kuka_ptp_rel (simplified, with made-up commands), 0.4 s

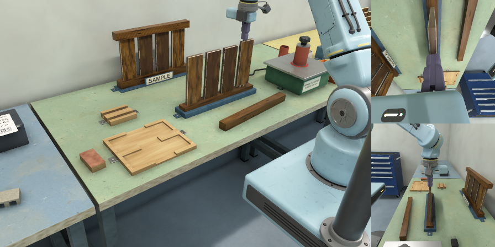R joints 11 35 -11 85 -12 72 -144, 595 -173 240, 0 1 -100, -98 -17 0, 0. Torso joints 536. Base. Camera -206 688 592, 67 -51 -53, -59 -81 2

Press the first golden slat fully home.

PTP_REL {A1 1.48, A2 1.91, A3 0.37, A4 0.25, A5 1.07, A6 -2.54, A7 -0.49}
